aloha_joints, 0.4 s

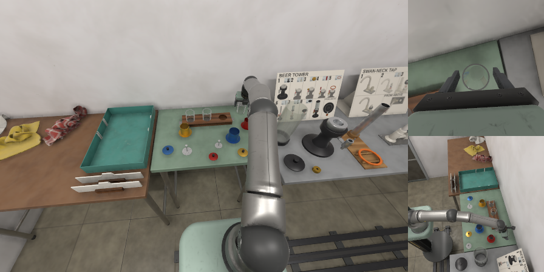R joints 15 69 3 42 -1 48 -5, 815 -189 62, 35 -6 -93, -17 -99 0, 79. Torso joints 517. Base. Camera 9 143 724, 64 -6 -76, -9 -100 0
[0.264, 1.212, 0.045, 0.729, -0.010, 0.835, -0.081, 0.71, 0.517, 0.000, 0.000, 0.000]

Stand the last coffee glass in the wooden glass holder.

[0.264, 1.216, 0.045, 0.723, -0.010, 0.838, -0.081, 0.43, 0.517, 0.000, 0.000, 0.000]
